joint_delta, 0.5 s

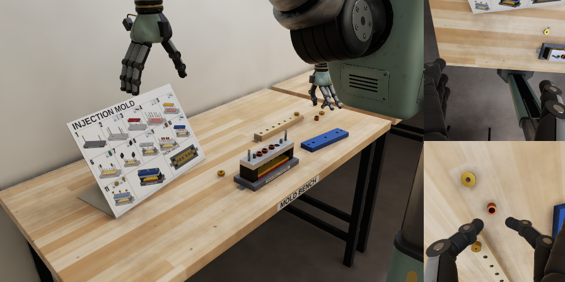R joints 89 57 -122 66 -61 14 -61, 522 -534 79, -5 3 -100, -95 30 5, 30, tips 0 -25 145, 23 100 131, 0 23 146, -23 103 129. L joints -16 136 23 119 -65 37 -126, 439 348 414, 0 0 -100, 0 -100 0, 126, tips 0 76 145, 23 -74 147, 0 -74 147, -23 -74 147. Torso joints 881. Base. Camera -247 810 655, 66 -60 -45, -69 -73 -4

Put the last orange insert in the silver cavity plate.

R457480503463532509497501t500500500i500503497m500500500r500500500 L503501500498497505498500 T496 B500500500
